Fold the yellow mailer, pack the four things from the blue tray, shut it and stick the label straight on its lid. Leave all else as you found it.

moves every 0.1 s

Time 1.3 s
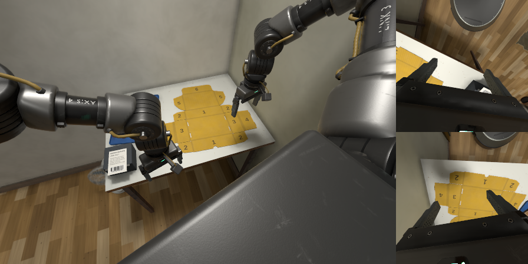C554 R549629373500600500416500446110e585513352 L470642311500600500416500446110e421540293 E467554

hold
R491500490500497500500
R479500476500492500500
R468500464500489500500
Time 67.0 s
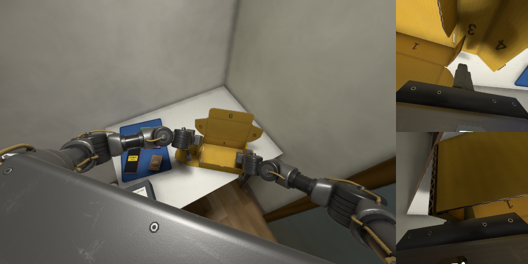C556 R562701349512580559402500520009e602617270 L497688366526582551405514527000e413620315 E518556

L508528493500501500500
L517515485499500501500
L522504485498499502500e519506499
L524502486497499502500e522506501
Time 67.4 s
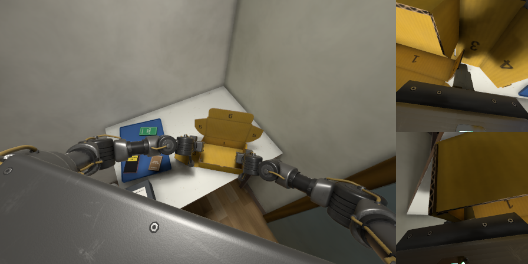C556 R561701349512580559402499520009e602617270 L501696362526583550405514527000e418623313 E518556

L526500493496500502500
L526501497496500502500
L526500504497500502500
L525500509497499503500
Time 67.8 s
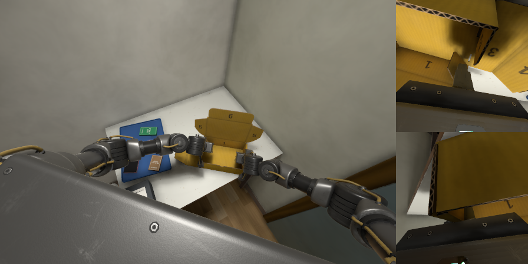C556 R562701349512580559402499520009e602617270 L512696360524585546404512526000e429625314 E518556

L522500515497499503500
L518497518497500502500
L510485513
L503471504e499496504
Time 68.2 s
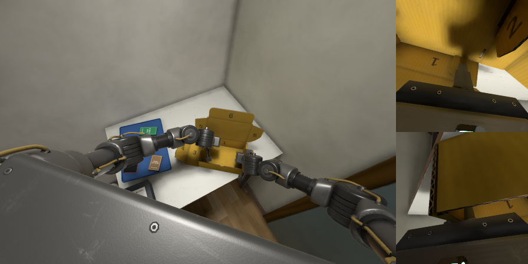C556 R562701349513580559402500522009e601617270 L518694366521588543404510526000e439624316 E518556

L490467489499500498500
L477471477498499496500
L464481473497499495500
L457489477497500494500
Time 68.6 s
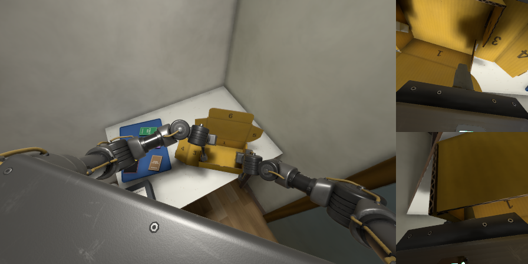C556 R562701349512580559402500520009e602617270 L511682359525588541404515525000e429627311 E518556

L453497484496500493500e449501481
L451501490495500493500e447495485
L451505499495499492500e450490488
L452509506495499492500
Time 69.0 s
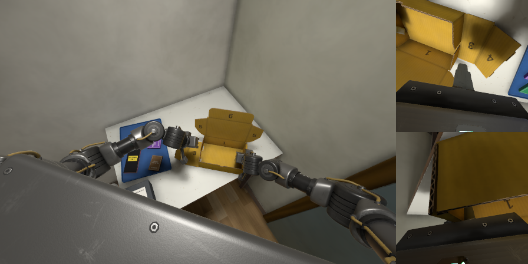C556 R562701349512580558402500520009e602617270 L492682355533587536406526523000e408626304 E518556

L452510510495500492500
L452509512495500492500
L453509511495499491500
L455509511495499492500
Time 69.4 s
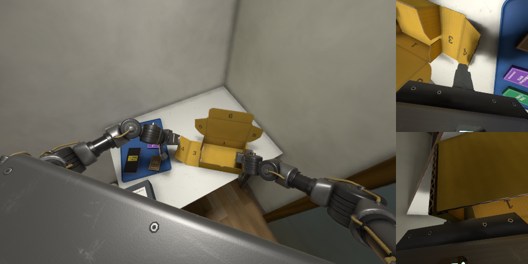C556 R562701349512580558402499520009e602617270 L473686359543585530410538520000e392620300 E518556

L472505507497500495500
L489502503499500498500
hold
L501500500
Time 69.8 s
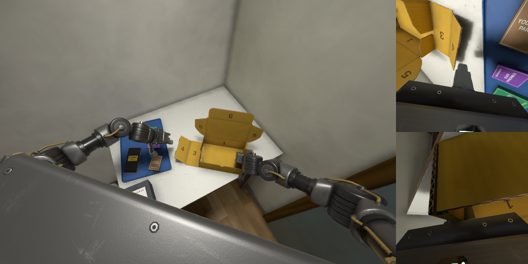C556 R562701349512580558402499520009e602617270 L466687361547584528412543519000e388618299 E518556

hold
L501509500499500499500
L504525499498500497500
L511534497498500496500
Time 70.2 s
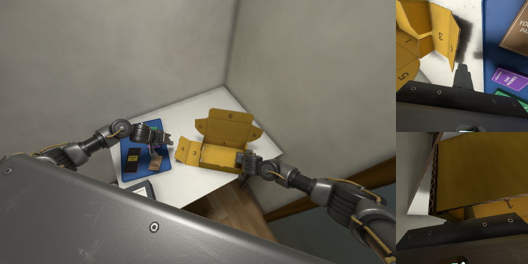C556 R562701349512580558402499520009e602617270 L466691361548583527413545518000e390619299 E518556

L520531496498500497500
L528521494499500498500
L535510493
L535495493500499501500
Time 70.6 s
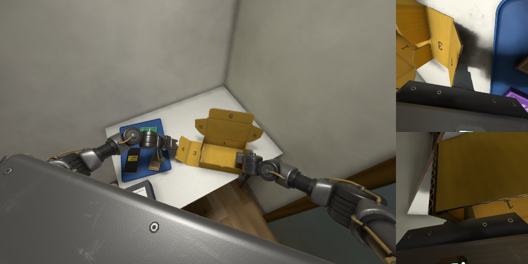C556 R562702349512580558402500520009e602617270 L476700358551582526414548517000e398625297 E518556

L533480494501500504500
R499503501501500500500 L526469497503500508500e510499511
L524470496505499514500e516499515
L526474495506499517512
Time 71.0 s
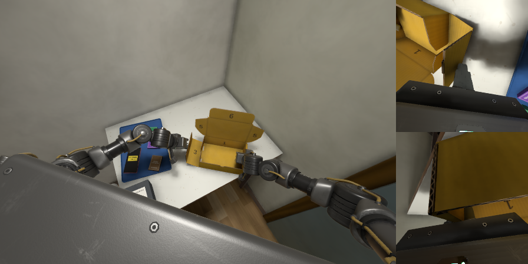C556 R562702349512580558402500520009e602617270 L487691356542586529409538518000e404626301 E518556

L526478496507499518500
L523484497507499517530
L520489497506500515500
L517492497505500514522
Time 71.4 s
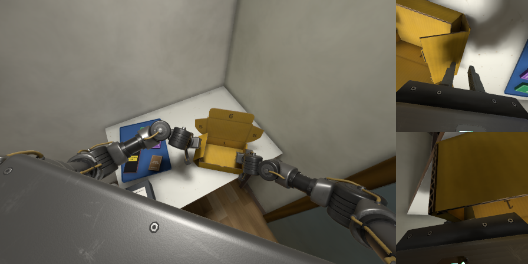C556 R561702349512580558402500520009e602617270 L496684354521590538403515520030e418628306 E518556

L516495498504499512500
L516498498504499510517
L514500498502500506500
L510500498501500503500
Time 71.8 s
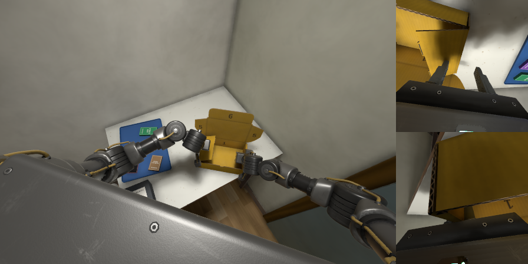C556 R561702349512580558402500520009e602617270 L502682353509590543402500520061e430630307 E518556

hold
hold
hold
hold
hold
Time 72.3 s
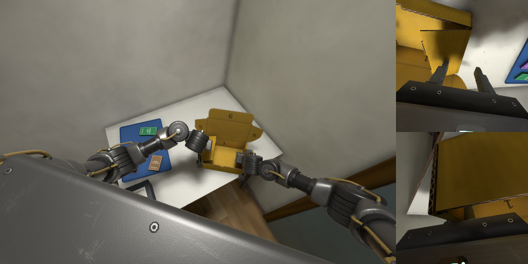C556 R562702349512580558402500520009e602617270 L503682353508590543402500519061e432630307 E518556

L500502501
hold
hold
hold
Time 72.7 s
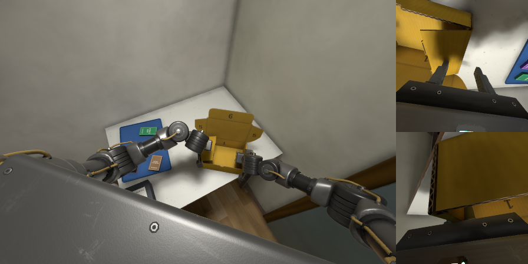C556 R562702349512580558402500520009e602617270 L503682353508590543402500520061e431630307 E518556

L509505502498500501500
L518509504495500501500
L519514505493500501500
L513519504492500501497
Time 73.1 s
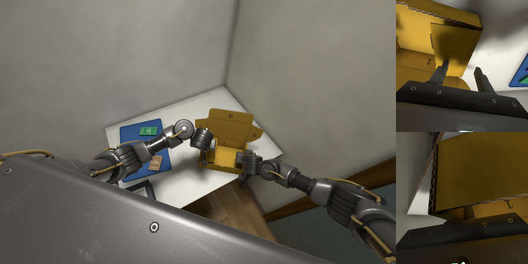C556 R562702349512580558402500520009e602617270 L508685354507592538402500520061e438629308 E518556

L506523504496500501500
L502524505500500500495
L498525506502500500500
L498526505503500499494
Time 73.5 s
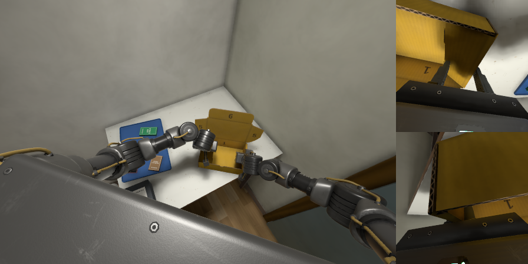C556 R562702349512580558402500520009e602617270 L510695356507593535402500520056e439627312 E518556

L498525505504500499500
L496522506505500499486e494494509
L494513505506500499500
L492505503506500499463
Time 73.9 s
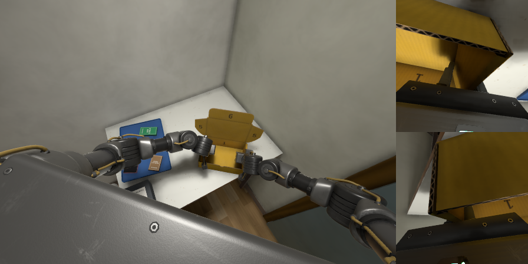C556 R561701349512581558402500520009e602617270 L509703358508591541402500520036e437625315 E518556

L491501502
L491500502
L494501502
L499501501
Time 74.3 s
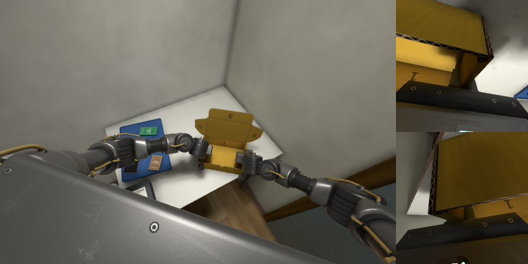C556 R562701349512581558402500520009e602617270 L506702358509589544402500520009e433624315 E518556

hold
hold
L499500501
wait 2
R501506501502500500508 L500503501503500500508
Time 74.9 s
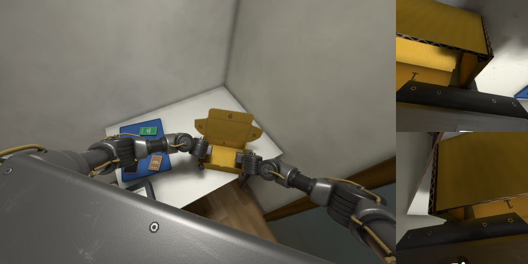C556 R561701349512581558402500520009e602617270 L506702358509589544402500520009e433624315 E518556

R500508501 L500506501505500499500
R500511501 L500509500507500499500
R500514500 L500511500507500499508
R500517500 L500513499507500499500
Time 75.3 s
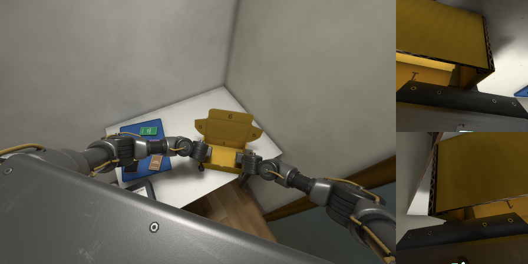C555 R562702350511580558402499520010e601617271 L506703360510586550402500520010e433623317 E518556

R500520500502500499508 L499516499507500499500
R499522500 L499518498508500499500
R499524501502501499510 L499521498510500499510
R499524501503501499506 L499521497509501499506
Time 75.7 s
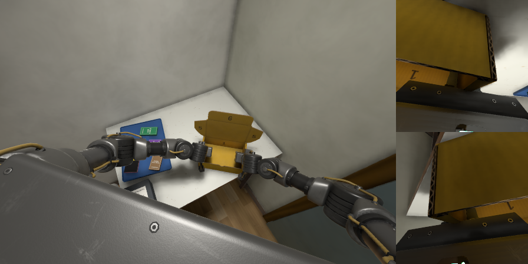C555 R562703351511582557402499520020e600618273 L507703362511583554402501519020e433623319 E518556

L498522496507501501500
hold
hold
hold
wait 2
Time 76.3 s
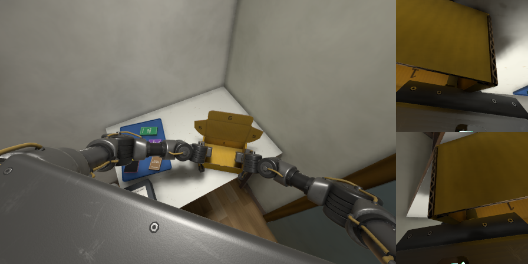C555 R561703351510582556402499520016e600618273 L507703362512582556402502518016e433623319 E518556

R500508501e499500501 L498508495505502502514
R500495501505500498496 L498492495
R500493502 L499478496e490490509
R501495502505501498500 L501464500e489488510
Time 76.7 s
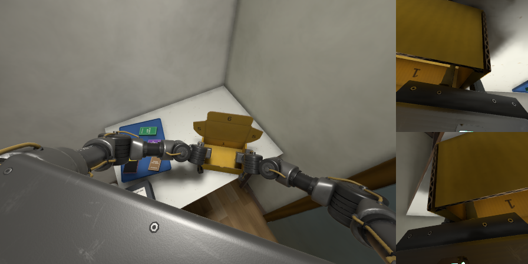C556 R561701348511581557402499520015e602616269 L505699357511582556402499520030e429621317 E518556

L502458499e490490507
R498499501501500500497 L497460500
R493500512 L480469505
R486500523500500500497 L459479508500499500500
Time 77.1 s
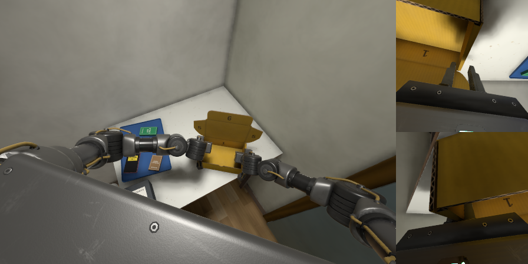C556 R560701351512579560402500520010e600617271 L502684359512580559402500520030e421620319 E518556

R482500529 L445489506499498500500
R480499529 L440495500499497500500e449488490
R481499528 L441501495499496500500e452485490
R484499526500500500521 L442504492498496500500e454484488
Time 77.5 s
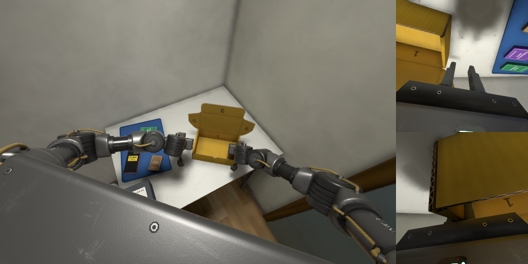C556 R553700362512579559402500520010e589616278 L481681359510581558401500516030e403616314 E518556

R490500517 L443507490497495500500e455483485
L442507490497495500540
L442508490498495501540
R501498499 L442509489498495501540
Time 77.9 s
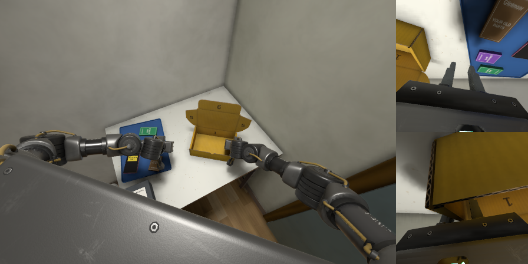C556 R550700366512580559402500520031e583615281 L457683355505583555400500510033e384608308 E518556

R501487499 L444510489497495500540
R501474500 L444511490497495500536e469476487
R500466501e521490502 L444512490498495500500e472475488
R502465501501499500510e522489502 L443512489498495501500
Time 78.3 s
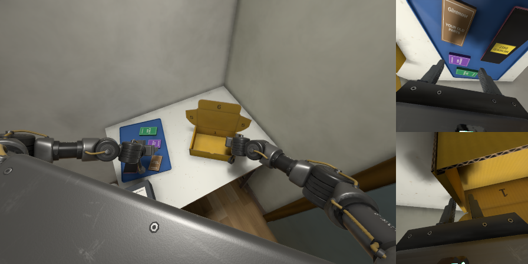C556 R550691366512579559402500520031e589613281 L434688351502585553400500503083e371598302 E518556

R512469500505493501500 L443512489497495501500
R523474499508487501500 L446511490497496500500
R530478499511484501500 L466506493498497500500
R530479499512483501500 L488502497
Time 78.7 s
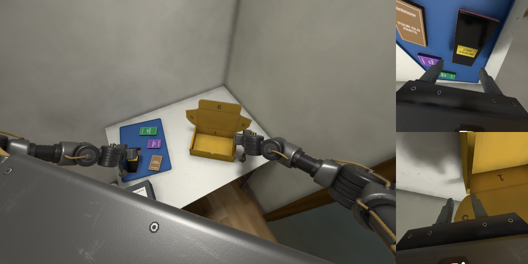C556 R558680366502573568400498506041e605607278 L414691348498587550400500497083e363590297 E518556

R531479498512482501500
R530477499512482501500
R529477498511483502500
R529477498512483502500e533480481
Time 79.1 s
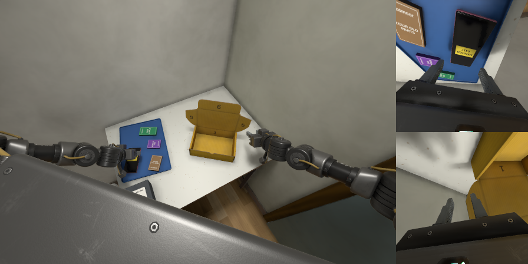C556 R569670365484561577402498481041e622600269 L413692348498587549400500496083e363590297 E518556

R529478497512483501500e529481482
R528479497511484501500
R518486498507489501500
hold
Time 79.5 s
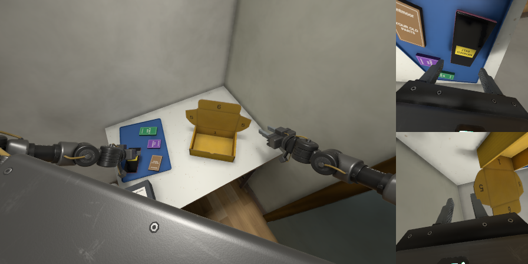C556 R580663364467550580408500461041e631594263 L413692348498587549400499497083e363590297 E518556

hold
hold
hold
hold
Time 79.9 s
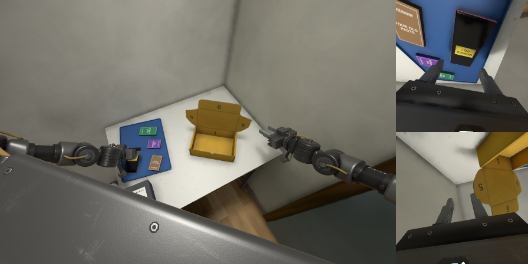C556 R580662364466549580408500460041e632594263 L413692348498587549400500497083e363590297 E518556

hold
L500499499
R500500500
hold
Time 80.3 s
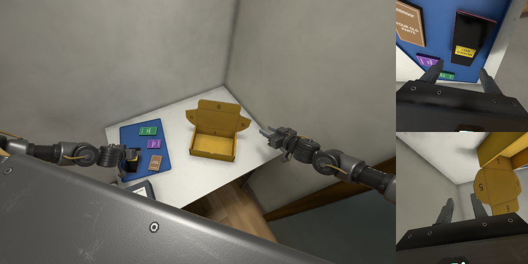C556 R580662364466549580408500460041e631594263 L413691348498587549400499496083e363590297 E518556

hold
hold
L500507499500500500497
L499514498
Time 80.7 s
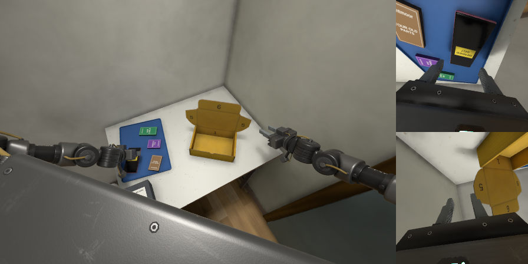C556 R580662364466549580408500460041e631594263 L413693347498587549400500496083e363591297 E518556

L499519497
L499519498
L500519498
L500517499
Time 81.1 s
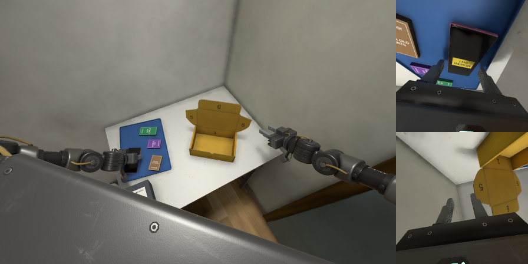C556 R580662364466549580408500460041e632594263 L413701347498587549400500497080e366596296 E518556

L500511500
hold
hold
L500499500500499500494
hold
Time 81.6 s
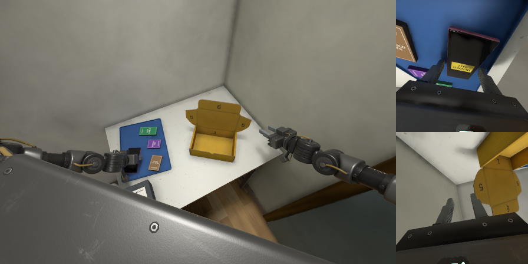C556 R580662364466549580408500460041e632594263 L413703347498587549400500496080e367598296 E518556

L500500500
L500500500500501500494
hold
L500500500500500500494
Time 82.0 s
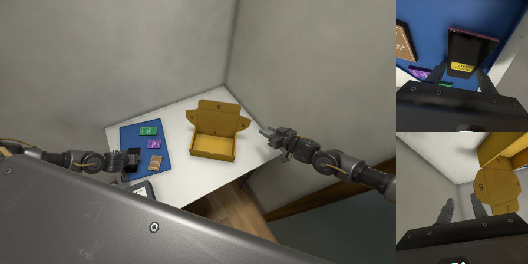C556 R580662364466549580408500460041e631594263 L413703347498587549400500496070e367598296 E518556

hold
L500500500501500500494
hold
hold
L500500500500500500500
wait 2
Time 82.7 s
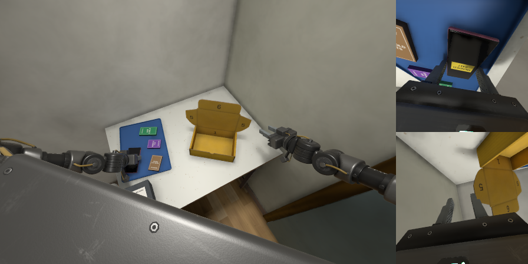C556 R580662364466549580408500460041e631594263 L413703347498587550400500496070e367598296 E518556

L502478500500501500500
L507458501500503500500
L520457505500509500500
L535473507500516500500e502491512
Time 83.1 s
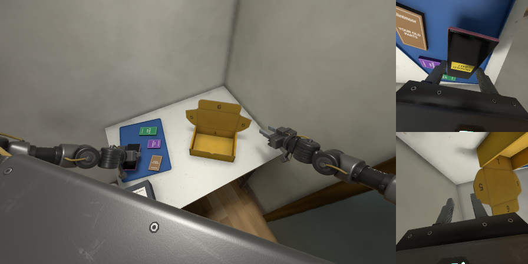C556 R580662364466549580408500460041e632594263 L416691347500587550400500502070e363591297 E518556

L543486509500520500500e509502514
L545492510500520500500e513507515
L544496509500520500500
L544495509500520500500
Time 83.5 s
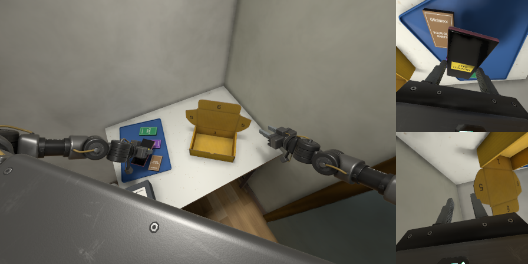C556 R580663364466549580408500460041e631594263 L434687351514587548404499529070e368593302 E518556

L543495508500521500500
L543494508500520499500
L544495508500520499500
L544495508500520500500
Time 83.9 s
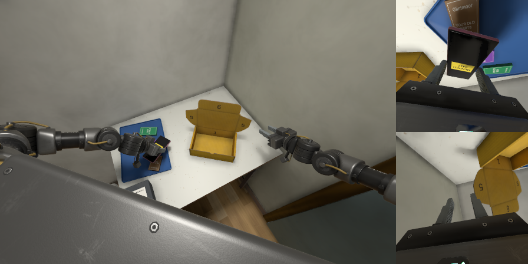C556 R580663364466549580408500460041e631594263 L452685354527587542417500555070e375597309 E518556

L543495507500521500500
L544495507500521500500
L544495507500520500500e529504524
L545496507500520500500
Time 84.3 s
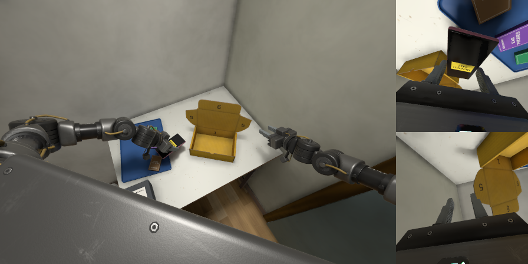C556 R580663364466549580408500460041e631594263 L469684357538587532436500577070e385600317 E518556

L548498508499521500500
L549499507499520500500
L549499507500520500500
L549499507500520500500
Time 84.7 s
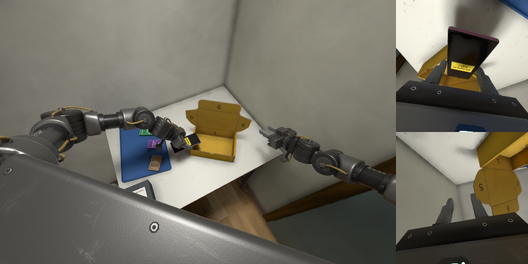C556 R580663364466549580408500460041e631594263 L489684360546587519460500592070e401602326 E518556

L549499507500520500500
L549499507500520500500
L548499507500520500500e554493521
L548500507500520500500e557490519
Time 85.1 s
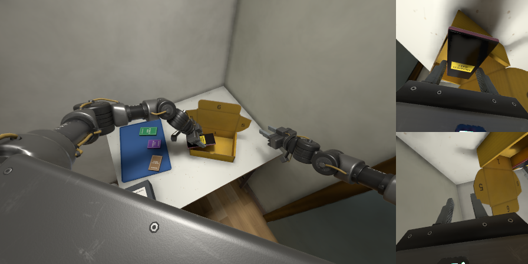C556 R580663364466549580408500460041e631594263 L509684362549587505488501599070e421602334 E518556

L546507507501520500500
L541517506500517500500
L526534504500511500500
L510546502
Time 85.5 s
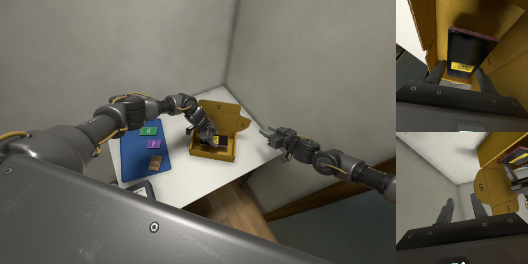C556 R580663364466549580408500460041e631594263 L525690365550587493512501599070e447600337 E518556

L499543500
L497528500501499500510
L497514500
hold
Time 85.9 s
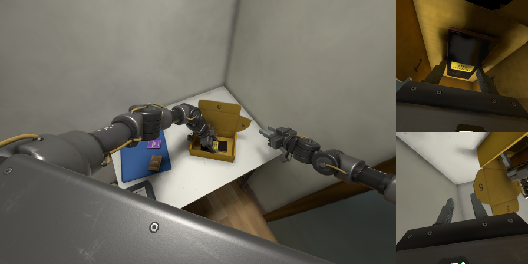C556 R580663364466549580408500460041e631594263 L525703364550587493512501599078e458605331 E518556

L500500501
hold
hold
hold
